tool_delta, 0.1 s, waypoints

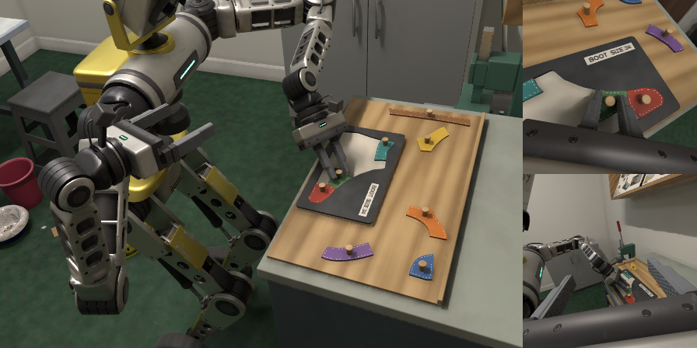R -184 473 674, 71 7 70, 70 -10 -71, 110. L 76 770 849, 32 74 -59, -88 0 -48, 24. Base. Camera 809, -8 66 74, 99 12 0

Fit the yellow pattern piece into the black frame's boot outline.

R500500500 L515496487499501500500 B500500500
